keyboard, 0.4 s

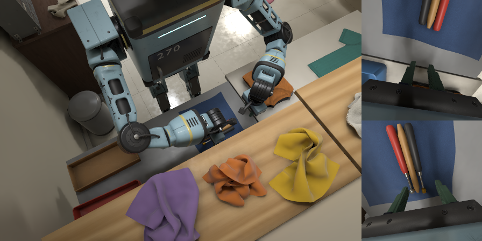R 83 984 310, 0 100 0, 48 0 -88, 64. L 267 976 433, 1 100 1, -48 -1 88, 30. Base. Camera 1045, -5 93 37, 100 6 0

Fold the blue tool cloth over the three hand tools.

R> a18 f9 s54 L> a19 f21 s71
